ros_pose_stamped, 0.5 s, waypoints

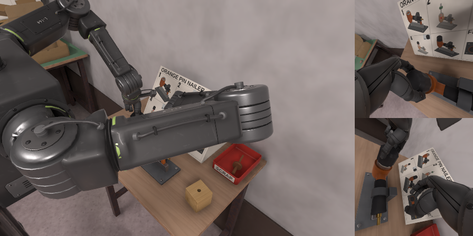R 482 -29 217, 1 0 -100, 64 77 1, 31, tips 12 18 104, 20 61 105, 5 61 105, -8 34 55, -18 33 50. L 433 121 209, -13 -18 -97, -56 -80 22, 54, tips 13 -7 105, 21 -73 106, 5 -74 105, -8 -36 47, -19 -35 43. Base. Camera 32 -501 795, 55 55 -63, 71 -70 1
right_pose: {position: {x: 0.4816, y: -0.0291, z: 0.2165}, orientation: {x: 0.339, y: 0.941, z: 0.002, w: 0.002}}
right_gripper: {position: 0.0305}
right_thumb: {thumb_x: 0.0123, thumb_y: 0.0178, thumb_z: 0.1044}
right_index: {index_x: 0.0199, index_y: 0.0606, index_z: 0.1051}
right_middle: {middle_x: 0.0048, middle_y: 0.0611, middle_z: 0.1051}
right_ring: {ring_x: -0.0084, ring_y: 0.0340, ring_z: 0.0554}
right_little: {little_x: -0.0184, little_y: 0.0333, little_z: 0.0502}
left_pose: {position: {x: 0.4328, y: 0.1207, z: 0.2093}, orientation: {x: 0.948, y: -0.299, z: -0.036, w: 0.107}}
left_gripper: {position: 0.0536}
left_thumb: {thumb_x: 0.0129, thumb_y: -0.0073, thumb_z: 0.1047}
left_index: {index_x: 0.0205, index_y: -0.0733, index_z: 0.1057}
left_middle: {middle_x: 0.0053, middle_y: -0.0736, middle_z: 0.1052}
left_ring: {ring_x: -0.0083, ring_y: -0.0361, ring_z: 0.0471}
left_little: {little_x: -0.0185, little_y: -0.0354, little_z: 0.0427}
base: {forward: 0.0000, left: 0.0000, turn_left: 0.000}

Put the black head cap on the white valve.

right_pose: {position: {x: 0.4817, y: -0.0291, z: 0.2165}, orientation: {x: 0.339, y: 0.941, z: 0.002, w: 0.002}}
right_thumb: {thumb_x: 0.0124, thumb_y: 0.0179, thumb_z: 0.1041}
right_middle: {middle_x: 0.0048, middle_y: 0.0610, middle_z: 0.1050}
right_ring: {ring_x: -0.0084, ring_y: 0.0341, ring_z: 0.0553}
right_little: {little_x: -0.0182, little_y: 0.0333, little_z: 0.0503}
left_pose: {position: {x: 0.4337, y: 0.1209, z: 0.2003}, orientation: {x: 0.985, y: -0.131, z: -0.015, w: 0.110}}
left_gripper: {position: 0.0387}
left_thumb: {thumb_x: 0.0136, thumb_y: -0.0210, thumb_z: 0.1037}
left_index: {index_x: 0.0198, index_y: -0.0651, index_z: 0.1056}
left_middle: {middle_x: 0.0051, middle_y: -0.0649, middle_z: 0.1041}
left_ring: {ring_x: -0.0084, ring_y: -0.0358, ring_z: 0.0473}
left_little: {little_x: -0.0181, little_y: -0.0350, little_z: 0.0427}
base: {forward: -0.0001, left: 0.0001, turn_left: 0.000}
